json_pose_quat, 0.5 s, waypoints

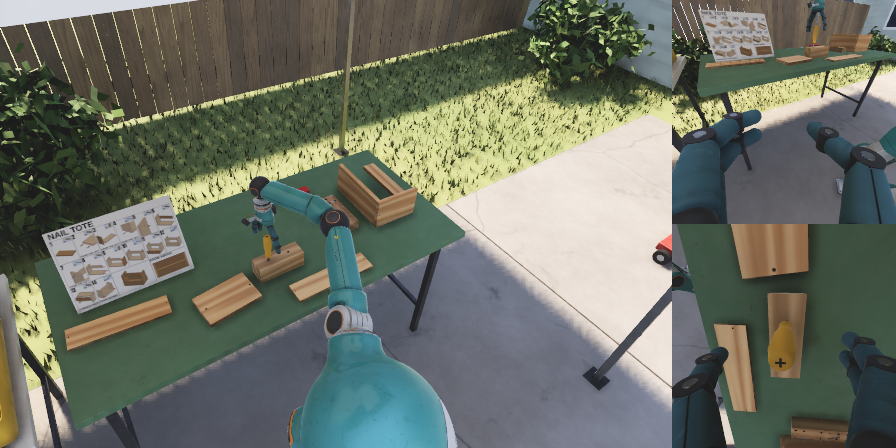R 381 -685 180, -5 4 -100, 67 -74 -6, 126, tips 0 -72 145, 12 71 146, -12 71 147. L 473 210 94, 13 -96 -26, -99 -13 -4, 50, tips 0 34 146, 12 -33 146, -12 -33 146. Base. Camera 94 464 1359, 3 -73 -68, -100 -8 5
{"right": {"position": [0.381, -0.685, 0.180], "rotation": [0.027, -0.931, -0.363, 0.019], "gripper": 0.126, "thumb": [0.000, -0.072, 0.145], "index": [0.012, 0.071, 0.146], "middle": [-0.012, 0.071, 0.147]}, "left": {"position": [0.473, 0.210, 0.094], "rotation": [0.388, 0.589, -0.535, 0.466], "gripper": 0.050, "thumb": [0.000, 0.034, 0.146], "index": [0.012, -0.033, 0.146], "middle": [-0.012, -0.033, 0.146]}, "base": [0.000, 0.000, 0.000]}

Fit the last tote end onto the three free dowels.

{"right": {"position": [0.497, -0.559, 0.091], "rotation": [0.036, -0.925, -0.378, 0.021], "thumb": [0.000, -0.071, 0.145], "index": [0.012, 0.070, 0.147], "middle": [-0.012, 0.070, 0.147]}, "left": {"gripper": 0.051, "index": [0.012, -0.034, 0.146]}}
